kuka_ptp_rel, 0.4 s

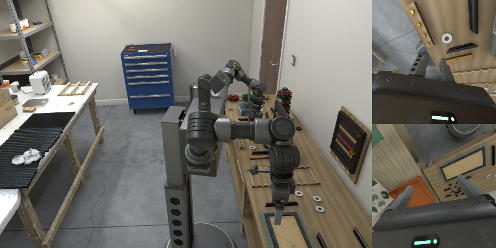R joints -5 140 7 97 -81 49 107, 378 -537 1279, 0 0 -100, 0 100 0, 110. L joints -18 109 -9 113 -63 21 2, 288 546 956, -19 -19 -96, 91 -40 -11, 30. Torso joints 766. Base. Camera 267 -1260 2001, -21 84 -49, 97 22 -5

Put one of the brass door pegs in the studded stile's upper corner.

L: PTP_REL {A1 -7.54, A2 -9.82, A3 -1.18, A4 -3.03, A5 4.29, A6 -2.50, A7 -15.01}
